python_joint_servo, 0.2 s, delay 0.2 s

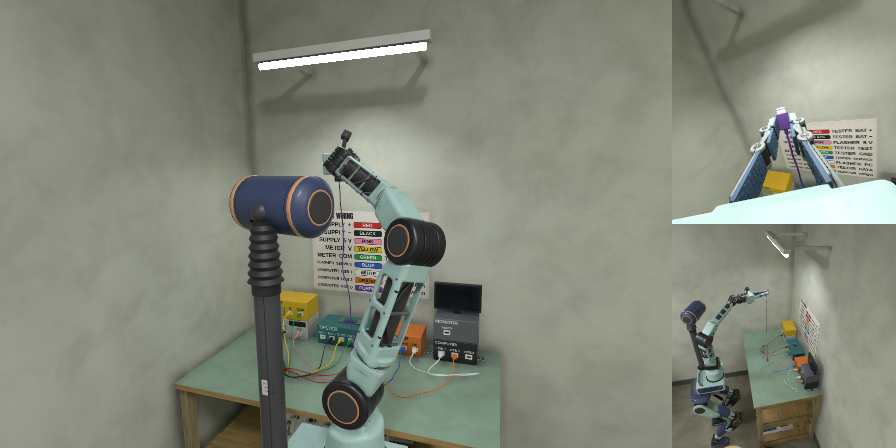R joints -85 -25 -33 90 -68 34 48, 512 205 1496, 93 37 -2, 37 -93 0, 19. Torso joints 235. Base. Camera -753 -282 1510, 92 37 -15, 37 -93 -3
arm.servo_j([-1.475, -0.442, -0.582, 1.576, -1.185, 0.593, 0.845])
arm.gripper.move(0.019)
torso.move(0.235)
base.move(0.000, 0.000, 0.000)

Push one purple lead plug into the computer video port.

arm.servo_j([-1.284, -0.344, -0.525, 1.700, -1.698, 0.235, 1.486])
arm.gripper.move(0.000)
